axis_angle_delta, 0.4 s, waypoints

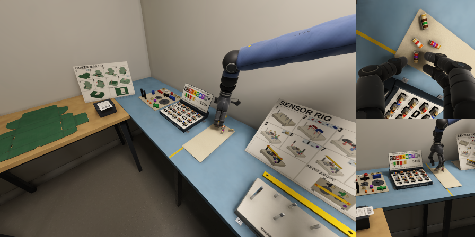R 757 -148 58, -1 -1 -100, -98 20 1, 34, tips 0 -29 177, 15 27 178, -15 27 178. Camera 141 9 541, 77 13 -62, 16 -99 0

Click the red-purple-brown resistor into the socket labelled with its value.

position: -0.1 -0.1 -2.3; rotation: 0.88 -0.48 0.00 0.7; gripper: 1.7; thumb: 0.0 0.9 0.0; index: 0.0 -0.9 0.0; middle: 0.0 -0.9 0.0
